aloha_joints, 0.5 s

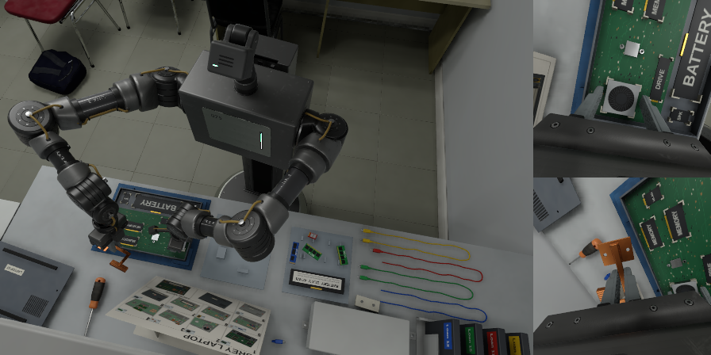R joints 109 39 -116 114 -67 -9 79, 552 -276 140, 32 -2 -95, -94 9 -32, 9. L joints 96 -11 -118 92 -44 -2 -67, 445 -135 37, 6 -32 -95, -99 -16 -1, 65. Torso joints 731. Base. Camera 647 280 1239, -41 -15 -90, -35 94 0
[1.683, -0.185, -2.053, 1.613, -0.760, -0.042, -1.178, 0.59, 1.909, 0.673, -2.019, 1.988, -1.177, -0.165, 1.371, 0.08, 0.731, 0.000, 0.000, 0.000]

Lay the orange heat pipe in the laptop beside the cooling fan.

[1.853, -0.085, -2.011, 1.832, -0.845, -0.051, -1.046, 0.59, 1.852, 0.525, -2.018, 2.066, -1.198, -0.068, 1.452, 0.06, 0.732, 0.000, 0.000, 0.000]
